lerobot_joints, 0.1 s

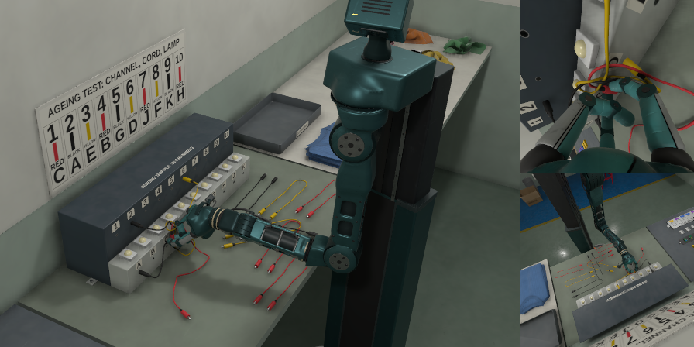R joints 67 -6 106 -40 -14 -124, 260 -446 849, 35 -69 -64, 5 69 -72, 21, tips 0 29 106, 11 6 150, -12 7 152. Torso joints 646. Base. Camera 1235 697 2009, -64 -55 -53, -66 75 3
{"j1.pos": 67.0, "j2.pos": -6.5, "j3.pos": 105.8, "j4.pos": -40.5, "j5.pos": -14.2, "j6.pos": -124.1, "grip.pos": 14, "thumb_x.pos": 0.0, "thumb_y.pos": 29.1, "thumb_z.pos": 106.0, "index_x.pos": 10.9, "index_y.pos": 6.3, "index_z.pos": 150.5, "middle_x.pos": -12.2, "middle_y.pos": 7.0, "middle_z.pos": 151.8, "t1.pos": 646.1, "forward.pos": 0.0, "left.pos": 0.0, "turn_left.pos": 0.0}

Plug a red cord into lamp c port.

{"j1.pos": 67.1, "j2.pos": -6.2, "j3.pos": 105.5, "j4.pos": -40.7, "j5.pos": -14.2, "j6.pos": -124.0, "grip.pos": 4, "thumb_x.pos": 0.0, "thumb_y.pos": 29.7, "thumb_z.pos": 105.6, "index_x.pos": 1.6, "index_y.pos": 2.1, "index_z.pos": 145.5, "middle_x.pos": 3.5, "middle_y.pos": -3.8, "middle_z.pos": 141.2, "t1.pos": 646.1, "forward.pos": -0.1, "left.pos": 0.0, "turn_left.pos": 0.0}
